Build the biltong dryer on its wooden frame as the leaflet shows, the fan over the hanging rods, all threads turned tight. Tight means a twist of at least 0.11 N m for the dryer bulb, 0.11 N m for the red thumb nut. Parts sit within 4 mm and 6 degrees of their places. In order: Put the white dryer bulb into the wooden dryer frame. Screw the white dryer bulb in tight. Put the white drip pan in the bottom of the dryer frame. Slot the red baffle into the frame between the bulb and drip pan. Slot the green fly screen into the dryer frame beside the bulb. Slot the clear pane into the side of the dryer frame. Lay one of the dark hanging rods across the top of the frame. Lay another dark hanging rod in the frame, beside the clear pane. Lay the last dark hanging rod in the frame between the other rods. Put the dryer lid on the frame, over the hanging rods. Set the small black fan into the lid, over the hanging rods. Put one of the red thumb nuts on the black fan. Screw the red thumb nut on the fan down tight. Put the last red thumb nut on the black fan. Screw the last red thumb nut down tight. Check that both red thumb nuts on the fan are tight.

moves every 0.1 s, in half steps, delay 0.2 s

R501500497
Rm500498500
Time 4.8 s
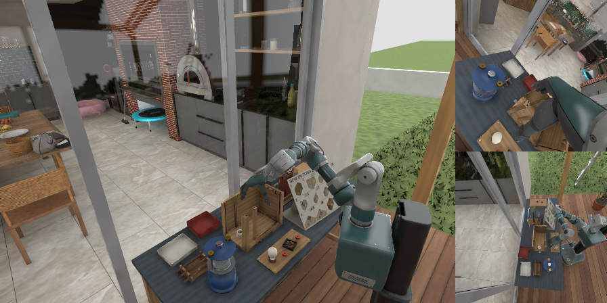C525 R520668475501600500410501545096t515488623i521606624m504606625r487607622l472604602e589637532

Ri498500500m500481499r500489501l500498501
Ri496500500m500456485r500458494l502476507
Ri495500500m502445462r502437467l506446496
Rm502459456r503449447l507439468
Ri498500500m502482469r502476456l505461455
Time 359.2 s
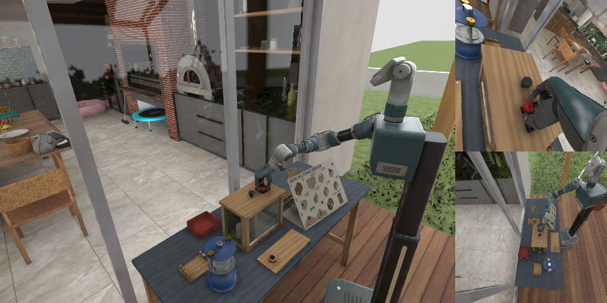C525 R537697539502600500400502503015t507524625i524564626m507545570r490542562l479541556e627655589

Rt497509499i503492499
Rt504510499i496491498
Rt508510499i494490498
Rt509505500
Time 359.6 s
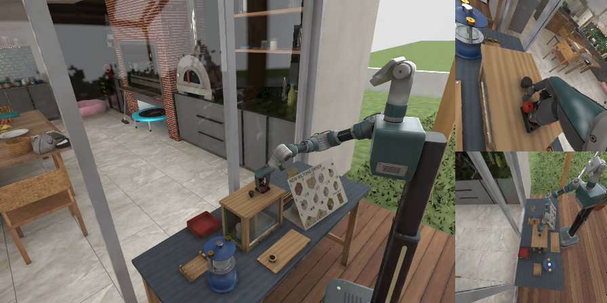C525 R537697539502600500400502503002t502534624i529556625m507545570r490542562l479541556e627655589

Ri495493498
Rt509504499i495494497
Rt509505499i494494497
Rt510506498i494494497
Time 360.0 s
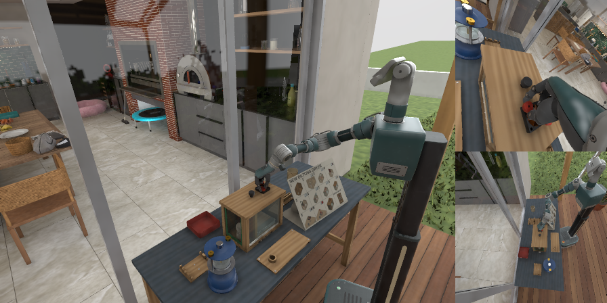C525 R537697539502600500400502503004t504532624i527557626m507545570r490542562l479541556e627655589

Rt511506498i494493497
Ri494492497
Rt510509498i495491497
Ri497491497
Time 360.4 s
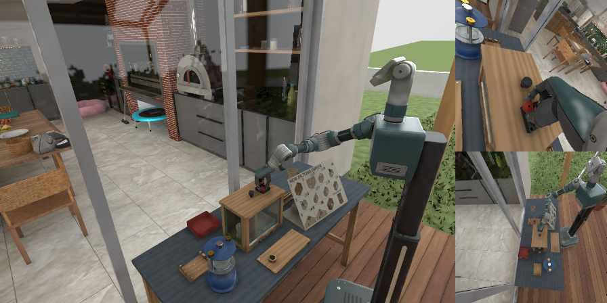C525 R537697539502600500400502503010t511528624i519561626m507545570r490542562l479541556e627655589

Rt504500500i498501500
Rt502497500i499504500
Rt501496499i500505499
Rt497497499i503503499
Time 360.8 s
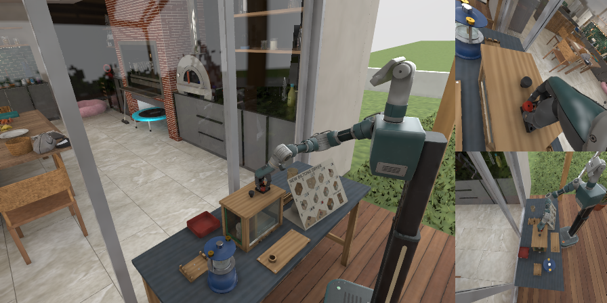C525 R537697539502600500400502503014t515525625i516564626m507545570r490542562l479541556e627655589

Rt490500500i509500500
Rt486504500i513495500
Rt487507500i512493500
Rt494508500i506492500
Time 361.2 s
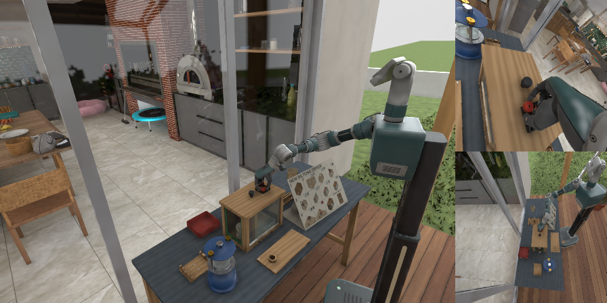C525 R537697539502600500400502503015t506525624i524565626m507545570r490542562l479541556e627655589

Rt502509500i499491499
Rt507511499i494490498
Rt509507500i494492498
hold
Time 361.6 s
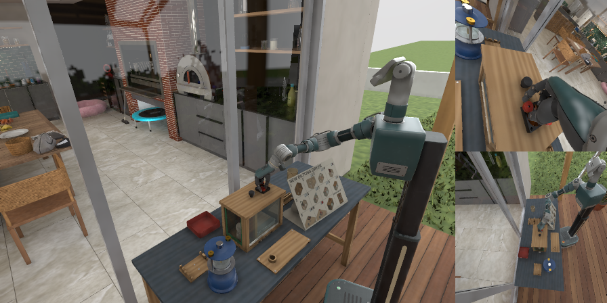C525 R537697539502600500400502503002t502534624i529557626m507545570r490542562l479541556e627655589

Rt509505499i495493497
Rt509505499i495493497
Rt510506498i494493497
Rt511506498i494493497
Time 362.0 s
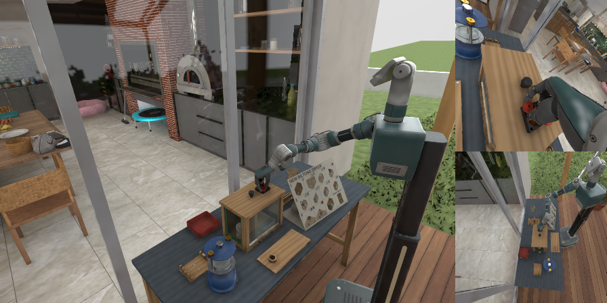C525 R537697539502600500400502503005t504531625i526558626m507545570r490542562l479541556e627655589

Rt511507498i494492497
Rt510508498i495491497
Rt508509497i496490496
Rt503500499i496500499
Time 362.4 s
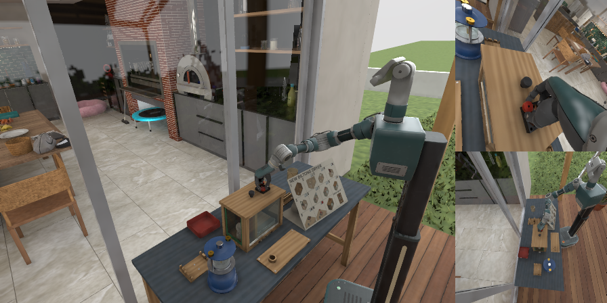C525 R537697539502600500400502503011t513528625i518562626m507545570r490542562l479541556e627655589

Rt501497499i498502499
Rt501495500i500504500
Rt499497500i502503500
Rt493499500i507501500
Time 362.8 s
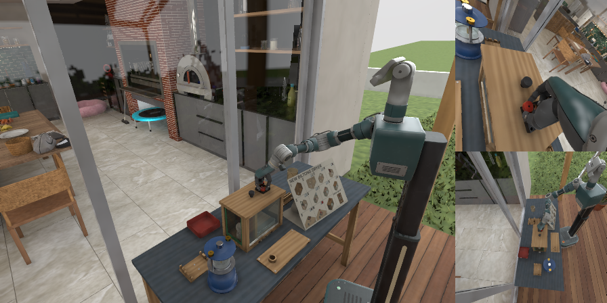C525 R537697539502600500400502503016t515524624i515565626m507545570r490542562l479541556e627655589

Rt487503500i512497500
Rt485507500i513494500
Rt491508500i509493500
Rt499509500i501492499
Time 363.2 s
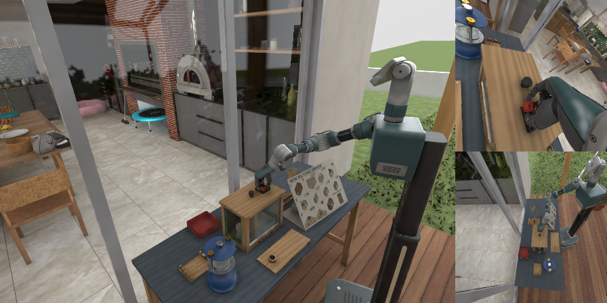C525 R537697539502600500400502503011t501527624i529562626m507545570r490542562l479541556e627655589

Rt506510499i496490498
Rt508510499i493490497
Rt508505500i495493498
Rt508504500
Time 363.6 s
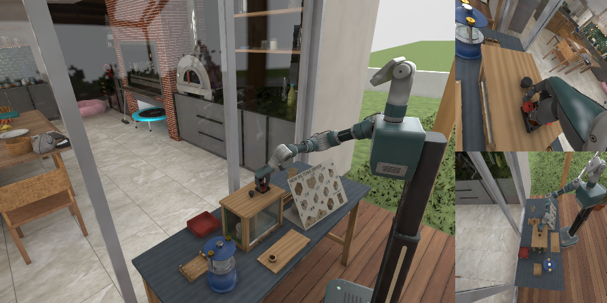C525 R537697539502600500400502503001t502535624i528556626m507545570r490542562l479541556e627655589

Rt509504499i496494497
Rt509505498i494494497
Rt510505498i494494497
Rt510506498i494493497
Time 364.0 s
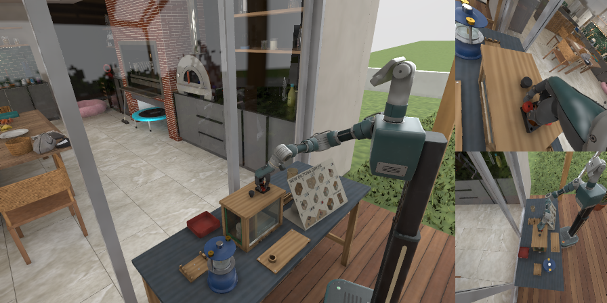C525 R537697539502600500400502503006t506531624i524559626m507545570r490542562l479541556e627655589

Rt510508498i495492497
Rt509509498i495491497
Ri497491497
Rt503498500i498502500
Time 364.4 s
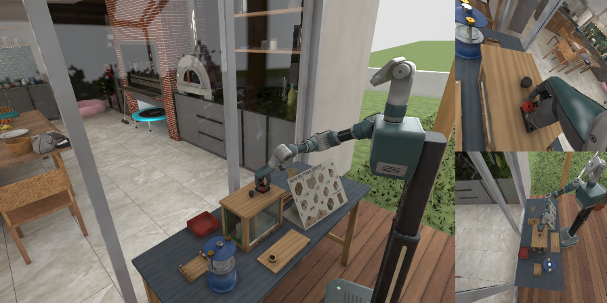C525 R537697539502600500400502503010t513528625i518561626m507545570r490542562l479541556e627655589

Rt501495500i499505500
Ri500505500
Rt495497500i504503500
Rt489501500i510499500
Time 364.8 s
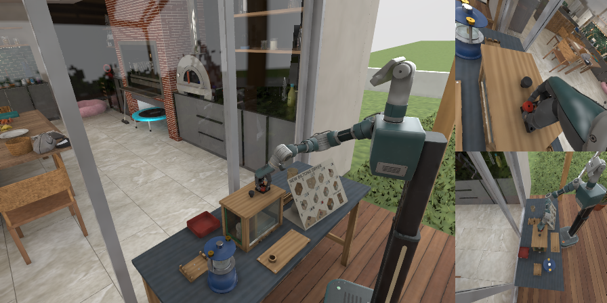C525 R537697539502600500400502503017t515524625i516566626m507545570r490542562l479541556e627655589

Rt486505500i514494500
Rt488507500i512493500
Rt495509499i504492499
Rt503510499i497491498
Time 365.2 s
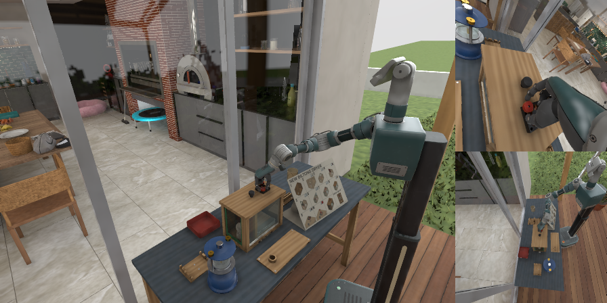C525 R537697539502600500400502503011t501527625i530562626m507545570r490542562l479541556e627655589

Rt508511498i493489497
Rt509506500i495492498
Ri495493498
Rt508505500i495494498
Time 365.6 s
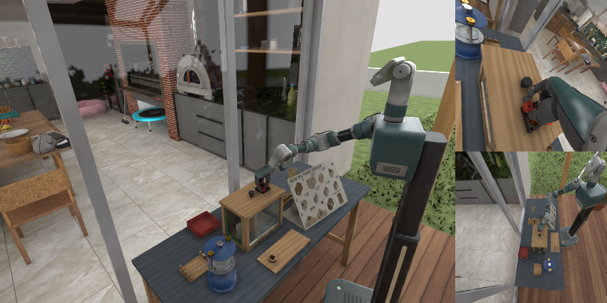C525 R537697539502600500400502503002t502534624i528556626m507545570r490542562l479541556e627655589

Rt509505499
Rt510505498i494494497
Rt511506498i494493497
Rt511507498i494493497
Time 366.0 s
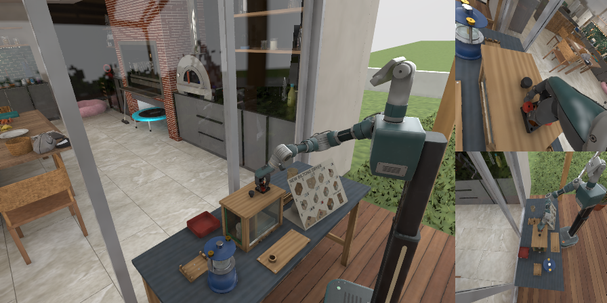C525 R537697539502600500400502503006t505531625i525559626m507545570r490542562l479541556e627655589

Rt510509498i495492497
Rt509510497
Rt504500499i497501499
Rt502497499i499503499
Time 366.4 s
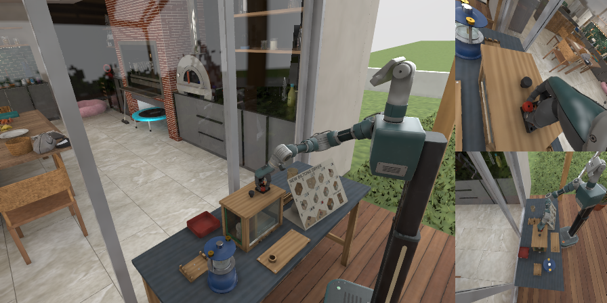C525 R537697539502600500400502503011t513528625i516562626m507545570r490542562l479541556e627655589

Rt501496500i499505500
Rt498497500i503503500
Rt492500500i508501500
Rt487504500i513496500
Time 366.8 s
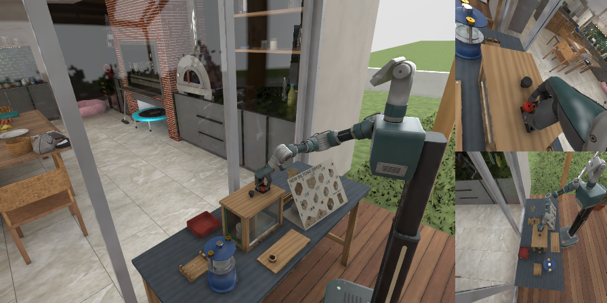C525 R537697539502600500400502503017t514524624i517566626m507545570r490542562l479541556e627655589

Rt487507500i513493500
R501500497t492508500i507492500
Rt500509500i500491499
Rt506510499i494490498
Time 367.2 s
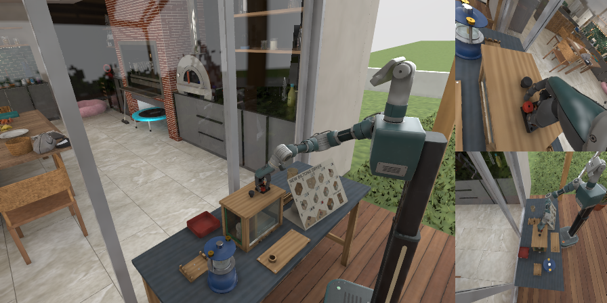C525 R537697539502600500400502503006t500531624i531559626m507545570r490542562l479541556e627655589

Rt508510499i493490497
Rt509505500i495493498
Rt509505499
Rt510505499i495493497
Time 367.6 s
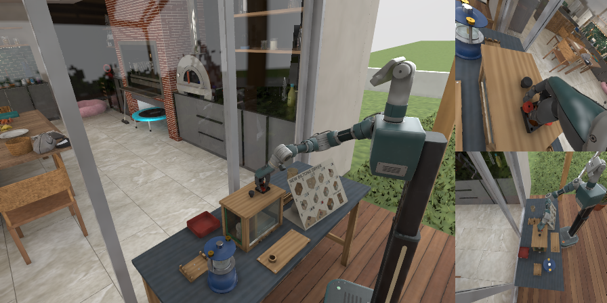C525 R537697539502600500400502503003t502534624i527557626m507545570r490542562l479541556e627655589

Rt510505499i494493497
Rt511506498i493493496
Rt511507498i494492497
Rt511508498i495491497
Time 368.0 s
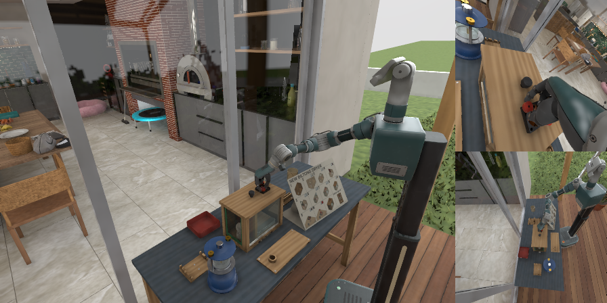C525 R537697539502600500400502503008t507530625i523560626m507545570r490542562l479541556e627655589

Rt509509497i496491497
hold
Rt502498499i498502499
Rt500495500i499505500
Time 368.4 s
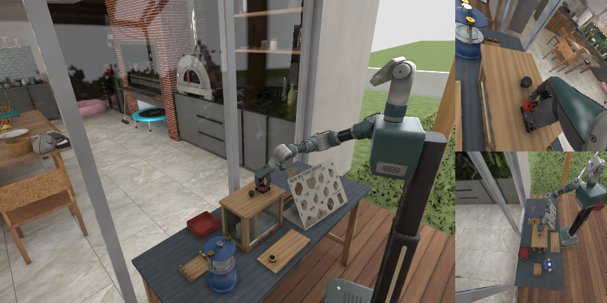C525 R537697539502600500400502503011t516528624i516562626m507545570r490542562l479541556e627655589

Rt499495500i501504500
Rt494498500i506502500
Rt488502500i511498500
Rt486506500i514494500
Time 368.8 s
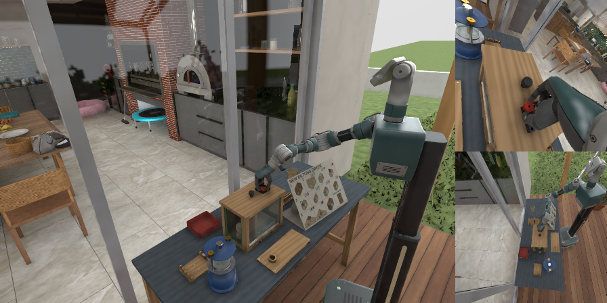C525 R537697539502600500400502503017t514523624i517566626m507545570r490542562l479541556e627655589

Rt490508500i510493500
Rt497508500i503492499
Rt504510499i496490498
Rt508510499i494489497
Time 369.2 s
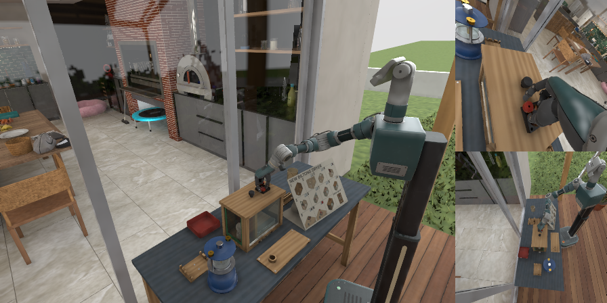C525 R537697539502600500400502503004t501532624i530557625m507545570r490542562l479541556e627655589

Rt509506500i495493498
Ri495494498
Rt509504499
Rt509505498i495494497
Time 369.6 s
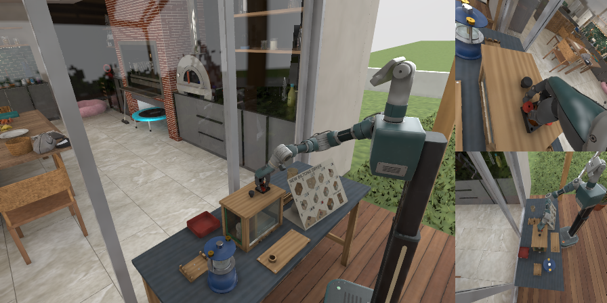C525 R537697539502600500400502503003t504533625i528556626m507545570r490542562l479541556e627655589

Rt510505498i494494497
Rt510506498i493494497
Rt510508498i494493497
Rt509509498i495492497
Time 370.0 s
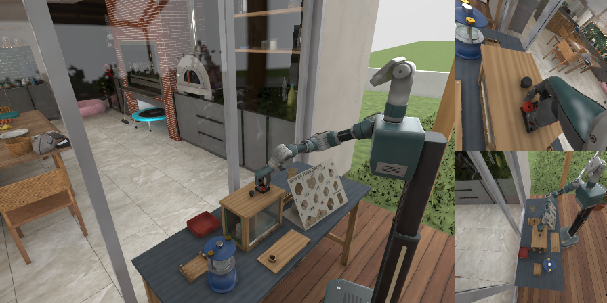C525 R537697539502600500400502503008t509529624i522560626m507545570r490542562l479541556e627655589

Rt508510497
Rt503499500i497501500
Rt501496500i499504500
Rt500495500i500505500
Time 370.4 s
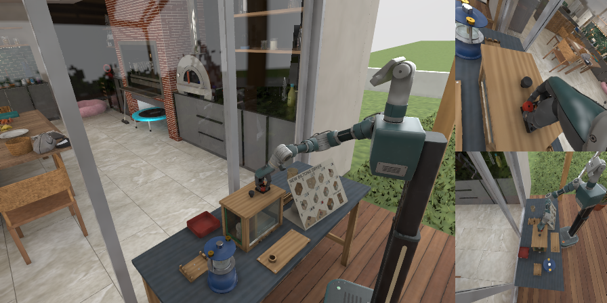C525 R537697539502600500400502503012t515527625i515562626m507545570r490542562l479541556e627655589

Rt497497500i504503500
Rt490500500i509500500
Rt486505500i513496500
Rt487507500i512493500
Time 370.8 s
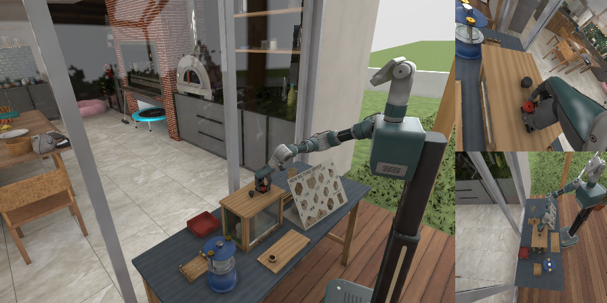C525 R537697539502600500400502503017t511523625i520566626m507545570r490542562l479541556e627655589

Rt494508499i506493499
Rt502509499i499491498
Rt507511499i494490498
Rt509507500i494492498
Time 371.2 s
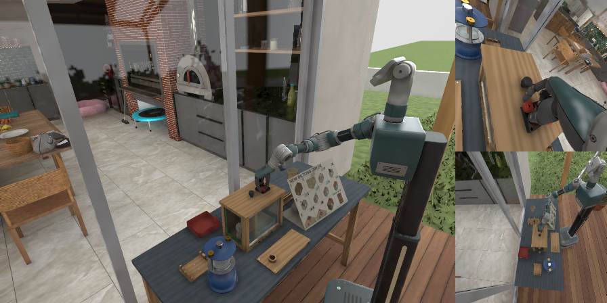C525 R537697539502600500400502503003t501533624i530556625m507545570r490542562l479541556e627655589

Rt508505500
Rt509505499
Rt509505499i495494498
Rt510505498i494494497
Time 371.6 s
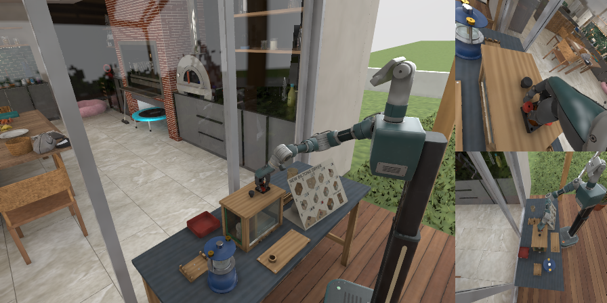C525 R537697539502600500400502503003t503533625i527557626m507545570r490542562l479541556e627655589

Rt510506498i493494497
Rt511507498i494493497
Rt510509498i495492497
Rt509510497i497491497
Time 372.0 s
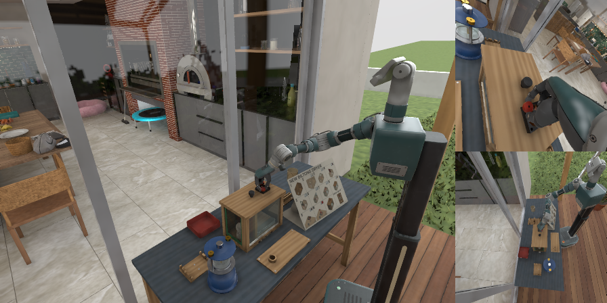C525 R537697539502600500400502503010t510528625i519561626m507545570r490542562l479541556e627655589

Rt504500500i497500500
Rt502498500i498503500
Rt501496500i499505500
Rt499497499i502503499
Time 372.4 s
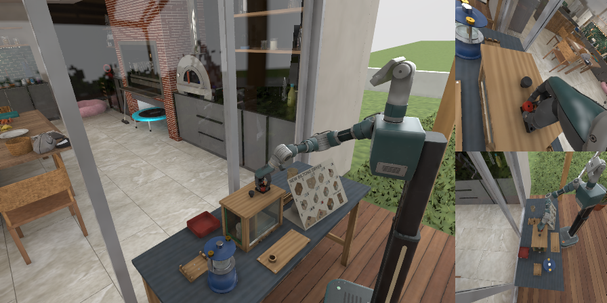C525 R537697539502600500400502503013t514526625i515563626m507545570r490542562l479541556e627655589

Rt493499500i507501500
Rt488503500i512497500
Rt486507500i513494500
Rt491508500i509493500
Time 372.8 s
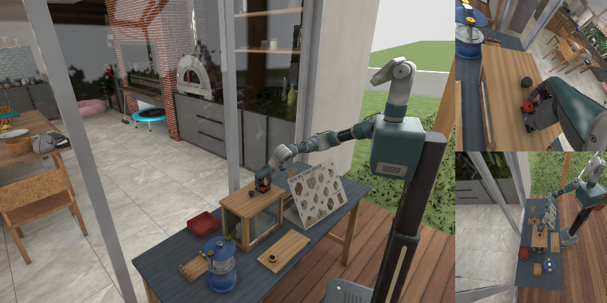C525 R537697539502600500400502503016t508524625i522565626m507545570r490542562l479541556e627655589

Rt499509499i502492499
Rt506510499i496490498
Rt508510499i493489497
Rt508505500i494492498
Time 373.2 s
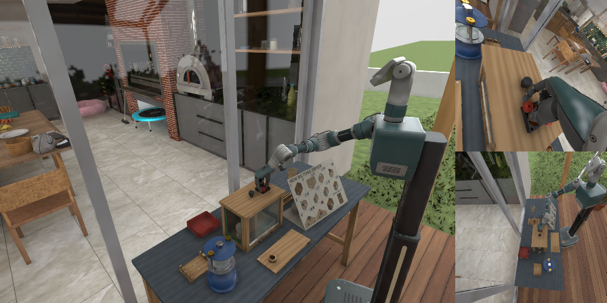C525 R537697539502600500400502503002t502534624i529557626m507545570r490542562l479541556e627655589

Rt509505500i495493498
Rt509505499i495493497
Rt510506499i494493497
Rt511506498i494493496
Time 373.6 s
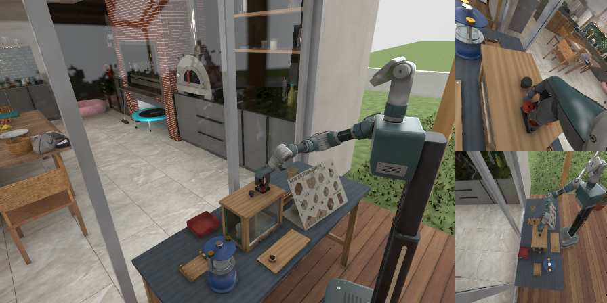C525 R537697539502600500400502503005t503532625i527558626m507545570r490542562l479541556e627655589

Rt511507498i494492497
Rt511508497i495491496
Rt509509497i496491497
Ri497490497
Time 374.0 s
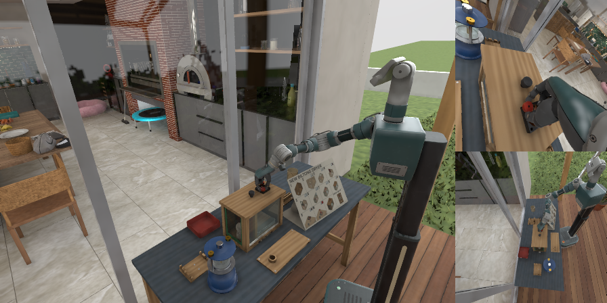C525 R537697539502600500400502503010t513528625i519561626m507545570r490542562l479541556e627655589

Rt502498500i498501500
Rt501495500i499504500
Rt499495500i500505500
Rt495497500i504503500
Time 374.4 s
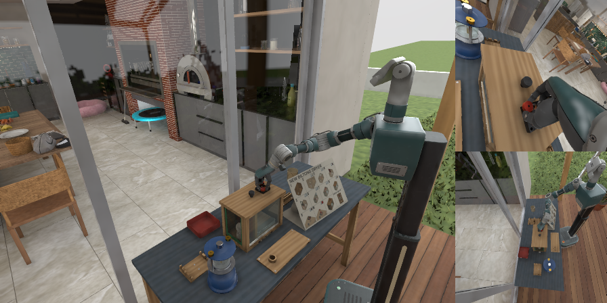C525 R537697539502600500400502503013t515526624i516563626m507545570r490542562l479541556e627655589

Rt489501500i510499500
Rt486506500i514495500
Rt488508500i512493500
Rt496508500i505492499
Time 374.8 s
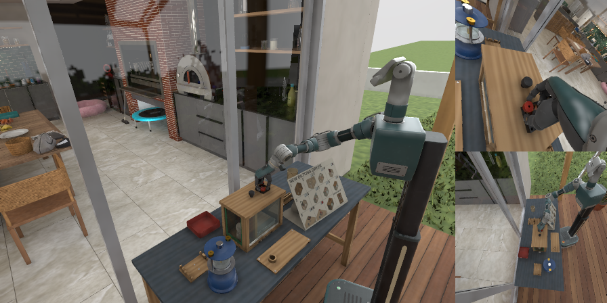C525 R537697539502600500400502503013t503526625i528563626m507545570r490542562l479541556e627655589

Rt503510499i497490498
Rt508511499i493489497
Rt509506500
Ri495494498
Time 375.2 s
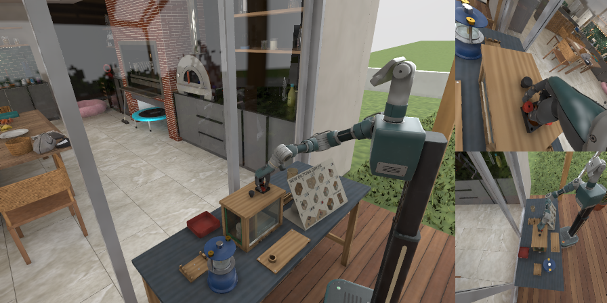C525 R537697539502600500400502503001t502534624i528556626m507545570r490542562l479541556e627655589

Rt508505499
Rt509505498i495494497
Rt510506498i495494497
Rt510506498i494494497
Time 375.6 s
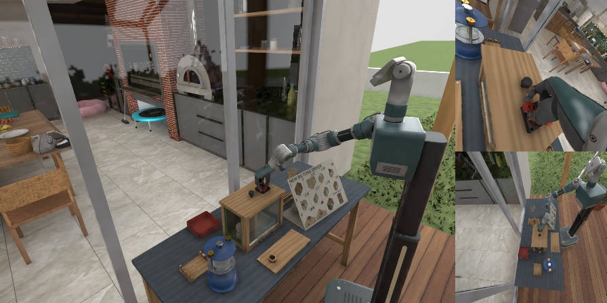C525 R537697539502600500400502503005t506531624i525558626m507545570r490542562l479541556e627655589

Rt510507498i494493497
Rt509508497i494492497
Rt508509497
Rt503499500i497501500
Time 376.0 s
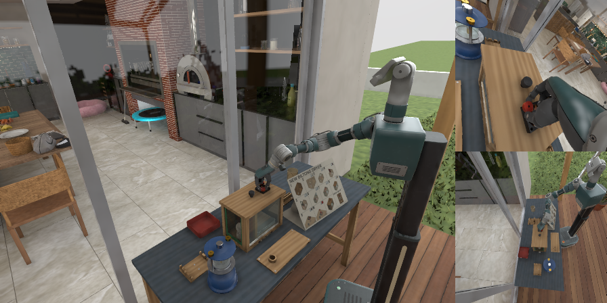C525 R537697539502600500400502503010t513528624i517561626m507545570r490542562l479541556e627655589

Rt502497500i499504500
Rt501496500i500505500
R501500497t498497500i503504500
R501500497t491499500i508501500
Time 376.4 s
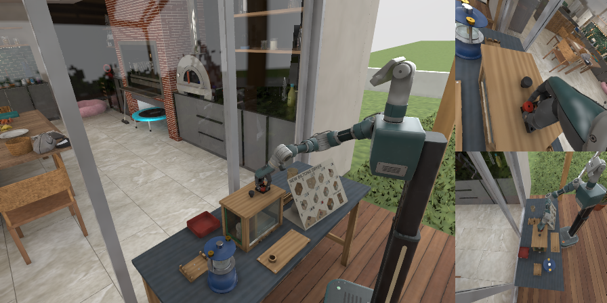C525 R537697539502600500400502503015t515525624i515564626m507545570r490542562l479541556e627655589

Rt486504500i512496500
Rt486507500i512493500
Rt493508500i507492500
Rt501509500i500492499
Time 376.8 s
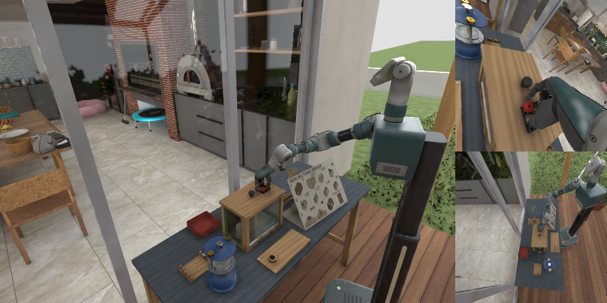C525 R537697539502600500400502503010t500528625i529561626m507545570r490542562l479541556e627655589

Rt507510499i495490498
Rt508510499i494490497
Rt508505500i495493498
Rt508505499
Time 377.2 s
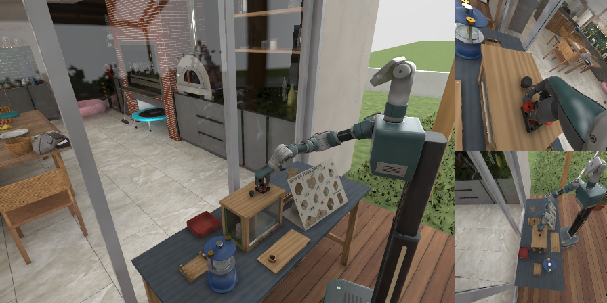C525 R537697539502600500400502503002t503534624i528556626m507545570r490542562l479541556e627655589

Rt509505499i495494497
Rt510505498i495494497
Rt510506498i494493497
Rt511507498i494493497
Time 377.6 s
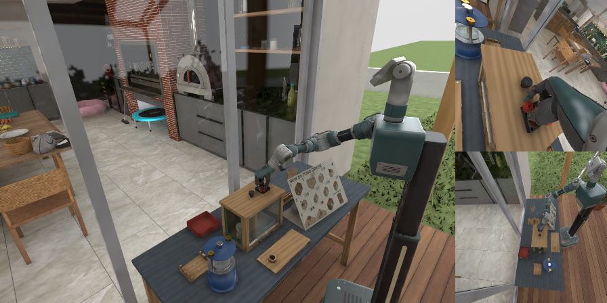C525 R537697539502600500400502503007t506531624i524559626m507545570r490542562l479541556e627655589

Rt510508498i494492497
Rt509509498
Rt508510497i498491497
Rt503498499i498502499
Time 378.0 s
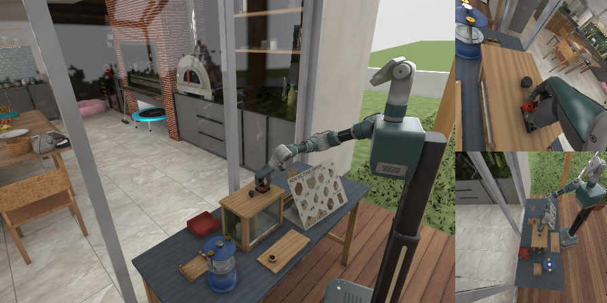C525 R537697539502600500400502503011t513527625i517562626m507545570r490542562l479541556e627655589

Rt502496499i499505499
Rt499496500i500504500
Rt494498500i505502500
Rt488502500i511498500
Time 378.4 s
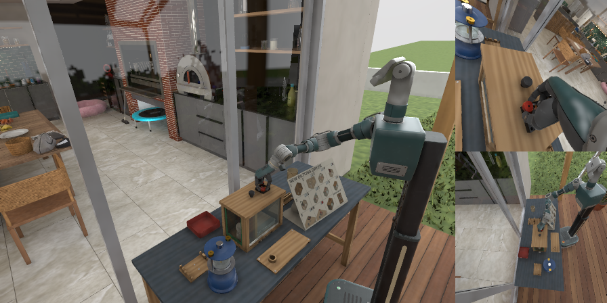C525 R537697539502600500400502503017t515524624i516566626m507545570r490542562l479541556e627655589

Rt486506500i514494500
Rt490508500i510493500
Rt497509500i503492500
Rt504510499i496490498
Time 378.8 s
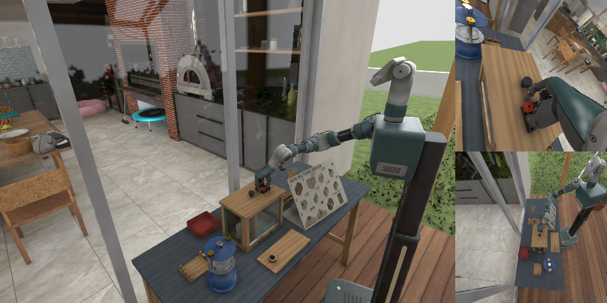C525 R537697539502600500400502503010t501528624i530561626m507545570r490542562l479541556e627655589

Rt508510499i494489497
Rt509506500i495492498
Ri495493498
Rt509505499i494493497
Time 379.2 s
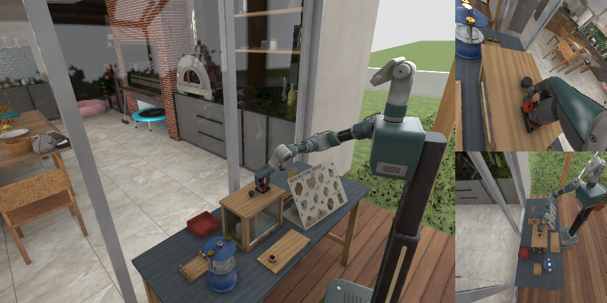C525 R537697539502600500400502503003t503533624i528557626m507545570r490542562l479541556e627655589

Rt510505499i494493497
Rt511506498i494493496
Rt511506498i494492497
Rt510508498i494492497
